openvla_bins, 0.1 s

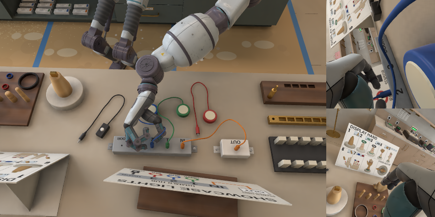R -458 -311 738, 0 48 88, -42 80 -44, 119, tips 21 -14 152, 30 130 154, 6 130 155. L -35 119 803, 50 86 -12, 84 -44 32, 14, tips 24 -34 134, 26 -81 135, 9 -54 92. Camera 820, 0 -48 -88

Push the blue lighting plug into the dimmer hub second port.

128 128 128 128 128 128 255 128 128 128 128 128 128 128 128 128 124 121 130 128 128 128 40 127 130 128 127 126 128 128 128 128
